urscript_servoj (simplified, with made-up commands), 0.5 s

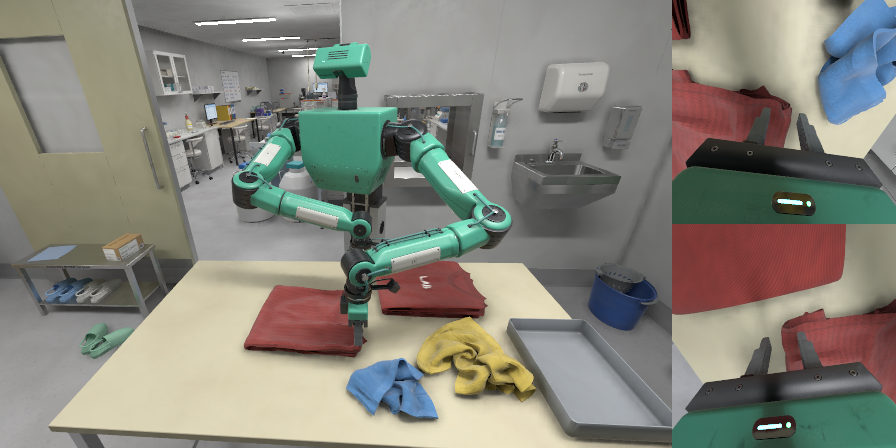R joints 75 -9 -109 95 -107 75 -4, 356 179 71, 0 0 -100, 92 39 0, 39. L joints 54 45 -71 96 64 -85 -20, 580 264 70, 1 0 -100, 92 38 1, 40. Torso joints 729. Base. Camera 1149 507 679, -80 -42 -42, -45 89 -4
right: servoj([1.3134, -0.1628, -1.9093, 1.6495, -1.8625, 1.3032, -0.0758])
right: rq_move(164)
left: servoj([0.9459, 0.7897, -1.2412, 1.6739, 1.1198, -1.4772, -0.3489])
left: rq_move(162)
set_torso([0.729])
set_base([0.000, 0.000, 0.0000])

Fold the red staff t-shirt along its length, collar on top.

right: servoj([1.2609, -0.1670, -1.9585, 1.5960, -1.9066, 1.2570, -0.0940])
left: servoj([0.9046, 0.7523, -1.2589, 1.6093, 1.0858, -1.4256, -0.3645])
